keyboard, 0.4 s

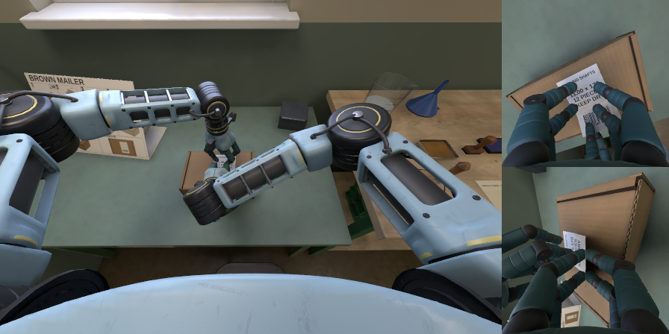R -90 498 290, 0 71 70, 1 70 -71, 0, tips 18 -5 131, 19 6 131, -19 6 130, -19 -6 130. L -90 492 355, 0 100 0, 89 0 -45, 22, tips 18 19 131, 19 -19 131, -19 -19 131, -19 19 131. Base. Head 0 57. Camera 608, 0 84 54, 100 0 0

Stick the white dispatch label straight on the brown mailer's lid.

L> f16
